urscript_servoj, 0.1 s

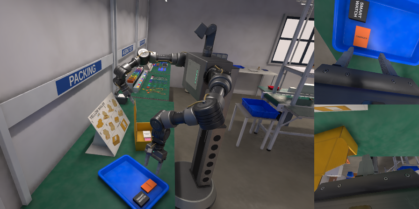R joints 95 7 -127 59 -74 54 -39, 523 -149 193, -53 19 -83, -11 -98 -15, 0. L joints 82 60 -112 107 -62 -26 -6, 463 448 89, 18 15 -97, 63 -78 0, 70. Torso joints 834. Base. Camera 610 1115 774, -20 -89 -42, -98 18 8
servoj([1.6527, 0.1274, -2.2141, 1.0310, -1.2918, 0.9506, -0.6777]) # right
rq_move(255) # right
servoj([1.4271, 1.0385, -1.9511, 1.8680, -1.0788, -0.4513, -0.1108]) # left
rq_move(93) # left
set_torso([0.834])
set_base([0.000, 0.000, 0.0000])

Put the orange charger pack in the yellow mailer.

servoj([1.6524, 0.1261, -2.2173, 1.0278, -1.2914, 0.9536, -0.6804]) # right
servoj([1.3996, 1.0802, -1.9460, 1.7666, -1.0024, -0.4146, -0.2573]) # left
set_base([0.000, 0.000, -0.0002])
